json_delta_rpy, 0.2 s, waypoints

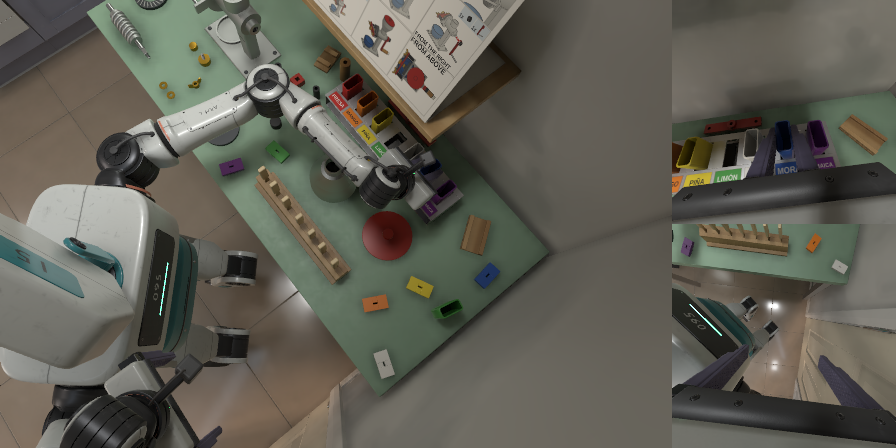R 250 -170 328, 0 0 -100, 64 -77 0, 128. L 675 323 100, 52 45 -72, 66 -75 0, 26. Camera 474 -51 1063, -1 23 -97, 100 6 0

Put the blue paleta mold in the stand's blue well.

{"right": {"position": {"x": -0.1, "y": 0.0, "z": 0.0}, "rotation": {"roll": 0.0, "pitch": 0.0, "yaw": -0.1}}, "left": {"position": {"x": 0.0, "y": 0.0, "z": -12.0}, "grip": 0.16}}
